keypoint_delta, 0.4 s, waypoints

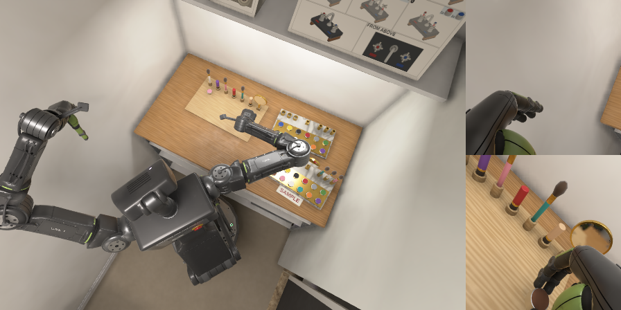R 59 1233 606, 1 100 0, 32 0 95, 24, tips 15 28 124, 24 66 125, 6 67 125, -10 41 58, -22 41 53. L -522 769 377, 0 100 0, 47 0 -88, 96, tips 15 12 123, 21 -106 124, 4 -106 125, -13 -107 122, -28 -104 102. Base. Camera 1304, 0 95 32, 100 0 0

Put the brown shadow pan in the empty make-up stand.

R602501478501499515498499483t500507498i500496499m500496499r500501499l500500499 L500500500 B500500500
